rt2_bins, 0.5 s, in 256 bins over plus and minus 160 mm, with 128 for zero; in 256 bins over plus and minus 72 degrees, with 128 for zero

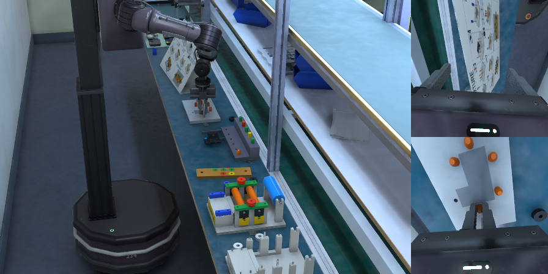R 368 -89 33, 0 0 -100, 98 -17 0, 11. L 389 348 316, 0 0 -100, -100 8 0, 110. Base. Camera -97 -2500 1238, 17 86 -48, 98 -19 0

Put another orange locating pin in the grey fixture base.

0 129 128 138 128 128 128 195 129 128 128 128 128 128 0 128 128 128
